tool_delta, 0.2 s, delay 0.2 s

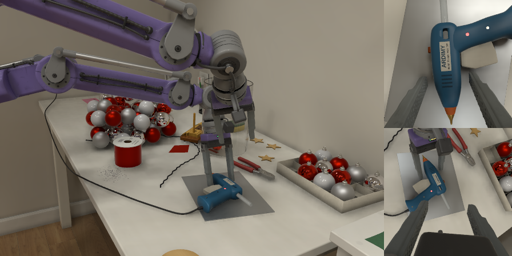R 114 286 773, 21 85 48, 98 -21 -5, 60. L 100 472 909, 15 94 -30, -86 -2 -51, 64. Camera 496, 1 33 94, 100 -3 0

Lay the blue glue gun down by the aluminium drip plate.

L500500478500500500500
